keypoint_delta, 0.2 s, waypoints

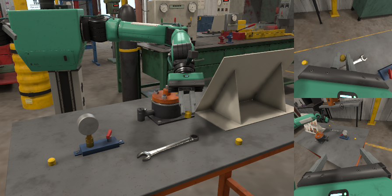R -542 90 903, 75 53 -40, -50 4 -87, 110. L 118 294 682, 0 70 -71, -100 1 1, 19. Base. Camera 426, -1 35 94, 100 2 0

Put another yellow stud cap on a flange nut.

R500500500500500500500500500 L482474551518501500480501500 B500500500
